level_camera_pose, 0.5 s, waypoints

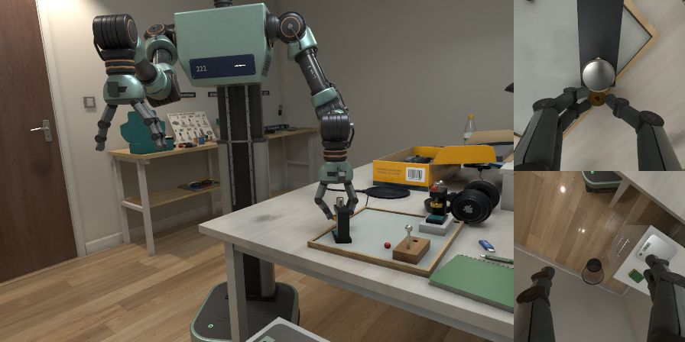R -287 70 769, 0 100 0, 98 0 -18, 126, tips 0 -75 146, 12 74 147, -12 74 147. L 196 303 896, 0 100 1, -100 0 7, 19, tips 0 17 145, 12 -20 146, -12 -18 147. Base. Camera 1108, -1 19 98, 100 6 0
R428518442500600500598500482126t500500500i500500500m500500500 L549576474500600501400500507019t500500500i500500500m500500500 B500500500

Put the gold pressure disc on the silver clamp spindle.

L548575463503600504401502517004t500489496i500509498m500511497
